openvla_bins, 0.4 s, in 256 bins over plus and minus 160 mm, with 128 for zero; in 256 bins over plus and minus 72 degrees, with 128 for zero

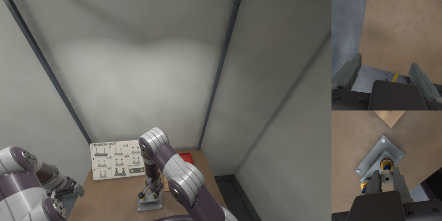R -67 513 700, 1 83 56, 85 30 -44, 25. L -516 465 604, 0 83 56, 97 -13 19, 94. Base. Camera 962, 0 -83 -56

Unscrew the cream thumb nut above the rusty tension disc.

127 128 128 127 58 81 42 128 128 128 128 128 128 255 128 128 128
